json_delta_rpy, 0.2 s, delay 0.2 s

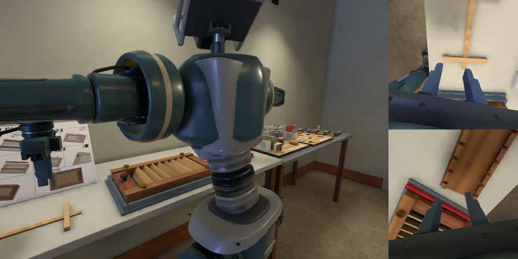R 330 -369 161, 0 0 -100, -80 -60 0, 42. L 330 370 162, 0 0 -100, 95 -32 0, 37. Base. Camera -291 403 388, 70 -69 -19, -70 -71 0

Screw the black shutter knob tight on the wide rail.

{"done": true}
